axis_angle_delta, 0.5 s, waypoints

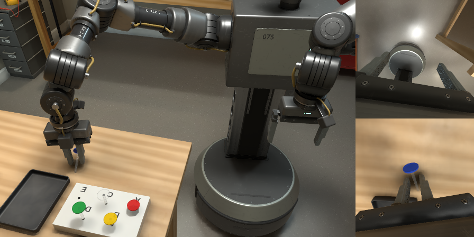R 504 -608 17, 9 2 -100, -18 98 0, 22. L 457 -16 107, 0 0 -100, 0 -100 0, 110. Camera 1034 -267 654, -75 -7 -65, -9 100 0

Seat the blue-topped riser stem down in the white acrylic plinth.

right position: 0.0 0.1 -0.1; rotation: -0.07 -0.98 0.18 0.1; gripper: 0.0
left position: 0.0 0.0 0.0
